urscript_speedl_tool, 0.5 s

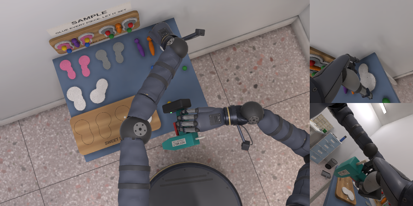R 92 1220 100, -71 70 2, -68 -69 -23, 22, tips 16 27 124, 21 64 125, 4 63 125, -13 62 122, -28 60 109. L 33 1360 445, 0 100 0, 48 0 -88, 71, tips 15 12 123, 15 -105 124, 6 -43 74, -9 -40 66, -21 -39 59. Base. Camera 2164, 0 99 14, 100 0 0

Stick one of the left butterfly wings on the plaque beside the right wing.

speedl(in_tool([0.000, 0.000, 0.000, 0.00, 0.00, 0.00]), a=5) # right
rq_move(237) # right
set_thumb([0.000, 0.000, 0.000]) # right
set_index([0.000, 0.000, 0.000]) # right
set_middle([0.000, 0.000, 0.000]) # right
set_ring([0.000, 0.000, 0.000]) # right
set_little([0.000, 0.000, 0.000]) # right
speedl(in_tool([0.000, 0.000, 0.018, 0.00, 0.00, 0.00]), a=5) # left
rq_move(65) # left
set_thumb([0.000, 0.000, 0.000]) # left
set_index([0.000, 0.000, 0.000]) # left
set_middle([0.000, 0.000, 0.000]) # left
set_ring([0.000, 0.000, 0.000]) # left
set_little([0.000, 0.000, 0.000]) # left
set_base([0.000, 0.000, 0.000])
